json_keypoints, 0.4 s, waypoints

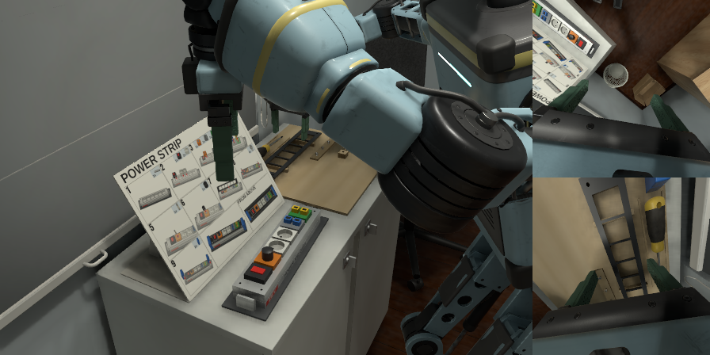R 393 -533 97, 0 0 -100, 84 -54 0, 87. L 508 263 459, 0 0 -100, 0 100 0, 110. Base. Camera 457 838 753, 1 -86 -51, -100 1 -2
{"right": {"points": [392.5, -532.9, 216.6, 347.9, -504.1, 96.4, 437.8, -562.2, 96.8]}, "left": {"points": [508.1, 263.6, 579.2, 508.5, 328.1, 459.0, 508.5, 198.1, 459.5]}, "base": [0.0, 0.0, 0.000]}

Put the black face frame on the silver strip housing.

{"right": {"points": [391.6, -546.3, 201.4, 345.6, -519.8, 81.2, 438.4, -573.1, 81.7]}, "left": {"points": [508.6, 263.2, 579.0, 508.6, 328.2, 459.0, 508.7, 198.2, 459.0]}, "base": [-0.4, -0.1, 0.000]}
